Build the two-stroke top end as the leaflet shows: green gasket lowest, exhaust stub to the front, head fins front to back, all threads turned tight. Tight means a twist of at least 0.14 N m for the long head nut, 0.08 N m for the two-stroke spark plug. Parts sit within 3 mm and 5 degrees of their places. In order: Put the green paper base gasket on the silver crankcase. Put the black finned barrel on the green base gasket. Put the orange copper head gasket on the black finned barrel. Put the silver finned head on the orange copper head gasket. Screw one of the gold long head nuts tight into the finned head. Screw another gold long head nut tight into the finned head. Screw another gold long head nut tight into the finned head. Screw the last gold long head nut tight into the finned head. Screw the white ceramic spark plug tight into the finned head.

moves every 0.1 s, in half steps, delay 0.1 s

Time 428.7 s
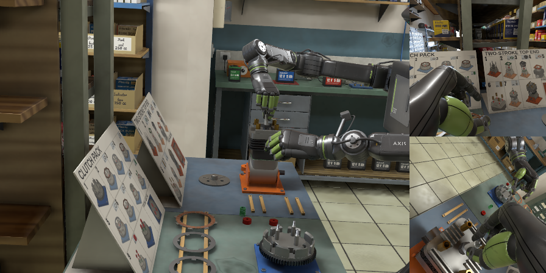C516 R559591648500600500538500407002t515534625i516559626m506544574r490540566l479539560e603557716 L554598570454562563586549515015t515474624i515432625m506457574r490460566l479461560e666569513

R500498502502550502500t502516494i503484494l501500497
R500498504502582502500t502517494m500500497r500500497
R500496504500592502500m500500497r500500497l501501498
R500496504498592500500m500500497r500500497l500500498e526464556
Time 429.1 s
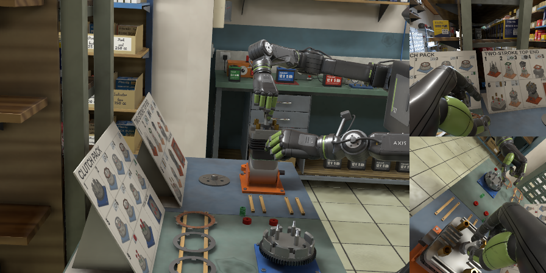C516 R559592648499600502508502400000t515536624i517556625m506544571r490540563l479539557e605555725 L554598570454562563586549515015t515474624i515432625m506457574r490460566l479461560e666569513

R500496504498590502500m500500497r500500497l500500498
R500496504498588502500m500500497r500500497l500500498
R500496504498586502500
R500496504498586502500m501500497r500501498l500501498
